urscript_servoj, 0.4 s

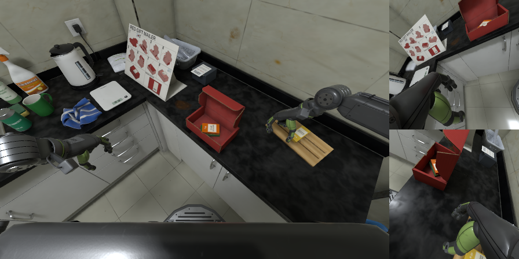R joints 72 72 -86 98 91 -61 -7, 427 -351 898, -33 -9 -94, 78 53 -33, 63, tips 15 8 125, 24 86 126, 6 86 125, -10 40 66, -21 39 59. L joints 6 110 -39 138 49 -27 48, 306 333 929, -8 4 -100, -94 33 8, 57, tips 15 -11 124, 24 -83 125, 6 -83 125, -10 -40 66, -21 -39 60. Torso joints 454. Base. Head 0 55. Camera 94 0 1412, 57 0 -82, 0 -100 0
servoj([1.2651, 1.2528, -1.5045, 1.7159, 1.5843, -1.0628, -0.1175]) # right
rq_move(86) # right
set_thumb([0.015, 0.008, 0.125]) # right
set_index([0.024, 0.086, 0.126]) # right
set_middle([0.006, 0.086, 0.125]) # right
set_ring([-0.010, 0.040, 0.066]) # right
set_little([-0.021, 0.039, 0.059]) # right
servoj([0.1031, 1.9258, -0.6884, 2.4121, 0.8518, -0.4637, 0.8398]) # left
rq_move(103) # left
set_thumb([0.015, -0.011, 0.124]) # left
set_index([0.024, -0.083, 0.125]) # left
set_middle([0.006, -0.083, 0.125]) # left
set_ring([-0.010, -0.040, 0.066]) # left
set_little([-0.021, -0.039, 0.060]) # left
set_torso([0.454])
set_base([0.000, 0.000, 0.0000])
set_head([0.0023, 0.9602])

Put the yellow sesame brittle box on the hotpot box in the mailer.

servoj([1.1613, 1.3514, -1.4125, 1.4560, 1.8778, -0.9197, -0.6022]) # right
rq_move(85) # right
set_index([0.023, 0.086, 0.126]) # right
set_middle([0.006, 0.087, 0.125]) # right
set_little([-0.021, 0.039, 0.060]) # right
rq_move(102) # left
set_thumb([0.015, -0.010, 0.124]) # left
set_index([0.023, -0.083, 0.125]) # left
set_base([0.000, 0.000, 0.0001])
